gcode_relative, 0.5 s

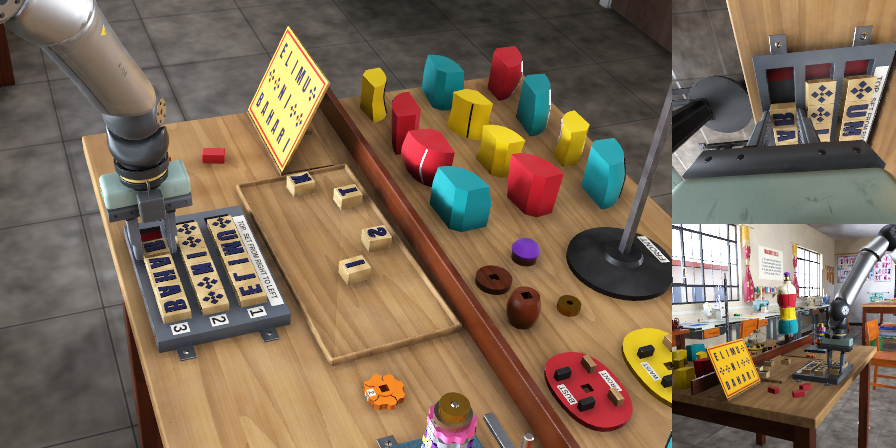R 415 202 819, 4 0 -100, 100 0 4, 35. Base. Camera 277 -789 1643, 30 73 -62, 94 -34 5

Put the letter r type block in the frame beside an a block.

G91 G1 X1.5 Y-1.6 Z-3.9 A0.2 B1.8 C0.0 S49.8
